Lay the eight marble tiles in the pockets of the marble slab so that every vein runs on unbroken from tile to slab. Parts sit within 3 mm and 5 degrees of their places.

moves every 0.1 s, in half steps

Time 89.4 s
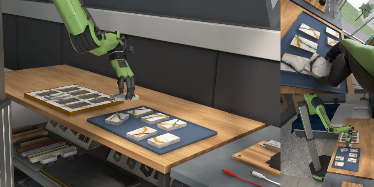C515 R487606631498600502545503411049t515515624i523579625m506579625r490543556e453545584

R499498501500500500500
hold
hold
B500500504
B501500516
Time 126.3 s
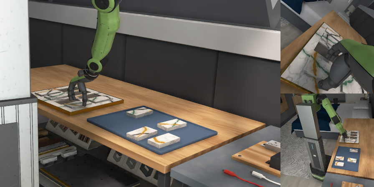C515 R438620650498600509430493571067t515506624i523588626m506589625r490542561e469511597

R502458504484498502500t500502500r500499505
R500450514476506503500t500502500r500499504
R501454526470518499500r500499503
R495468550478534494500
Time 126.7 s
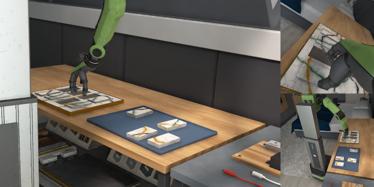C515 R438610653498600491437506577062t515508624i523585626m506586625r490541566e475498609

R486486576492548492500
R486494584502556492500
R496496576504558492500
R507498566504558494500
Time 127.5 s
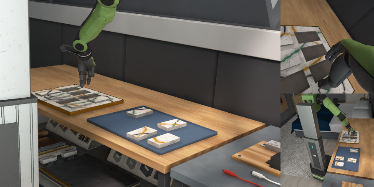C515 R441609679500600494518506598062t515508624i523585626m506586625r490540566e470507615

R520506518506558496500
R522508510504558496500
R522506502504558496500
R520506494504558496500
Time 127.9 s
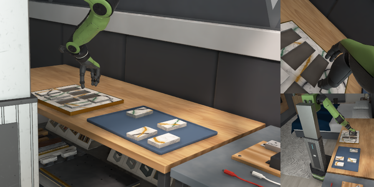C515 R446610681501600497559502581062t515508624i523585626m506586625r490540566e466516613

R518506488504558496500
R514502484506558496500
R510498482506558494500
R506494486508556494500
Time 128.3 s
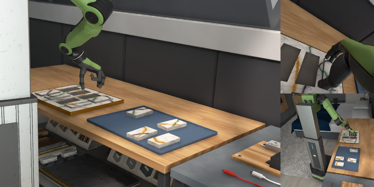C515 R448611677503600501588496548062t515508624i523585626m506586625r490540566e460523611

R502490490508550494500
R498488492508538494500
R498490496506526496500
R498494498502516496500
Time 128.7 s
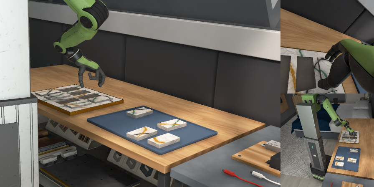C515 R448609676508600505597492523062t515508624i523585626m506586625r490540566e456528612

R500498498500506498500
hold
hold
hold
B500500497
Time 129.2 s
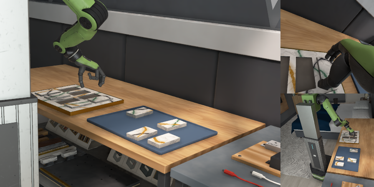C515 R448609676508600505597491522062t515508624i523585626m506586625r490540566e455529612

B501500490
B502500479
B503500469
B503500460
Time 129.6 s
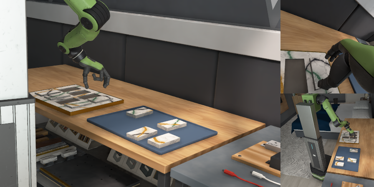C515 R455609671508600504598491515062t515508624i523585626m506586625r490540566e457529608

B504500451
R502500498 B504500443
B505500436
B506500430
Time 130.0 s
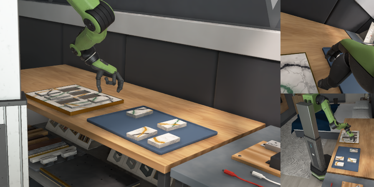C515 R472609655509600503600491497062t515508624i523585626m506586625r490540566e462528595

B507500426
B506500423
B506499420
B507499419
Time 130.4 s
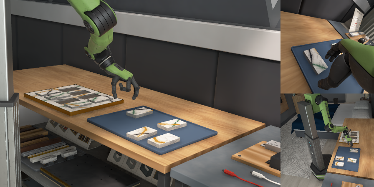C515 R489609631509600500596491474062t515508624i523585626m506586625r490540566e465528575

B507499420
B506499423
B506500426
B506500430
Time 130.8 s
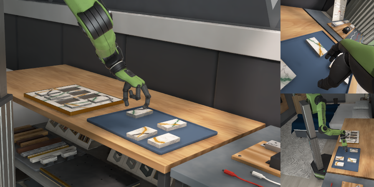C515 R500609605509600498588491453062t515508624i523585626m506586625r490540566e464528555

B506500435
B505500442
B504500451
B503500459
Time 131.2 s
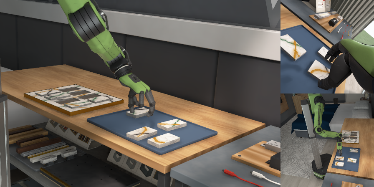C515 R503609585509600497578491439062t515508624i523585626m506586625r490540566e459528540

B503500468
B502500478
R500498503 B501500489
hold
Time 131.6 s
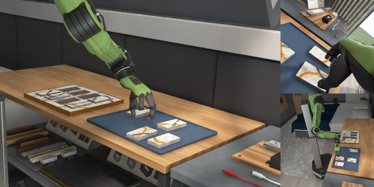C515 R504609578509600496575491434062t515508624i523585626m506586625r490540566e457528535

hold
hold
R502516501500500503500t500497500i500503500m500503500 B500500500
R502534501502502504500
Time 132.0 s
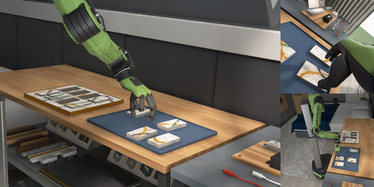C515 R504611578507600497575492434065t515507624i523587626m506587625r490540566e456529535

R502546501503504507500
R502548501503502507500
R502542501504500505500
R502534501502500504500
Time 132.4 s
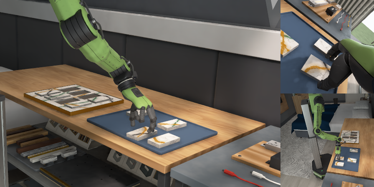C515 R504621578502600499574497433068t515506624i523588626m506588625r490540566e453534540

R500528500502500504500
R500520500
R500510500
R500502500500500500500
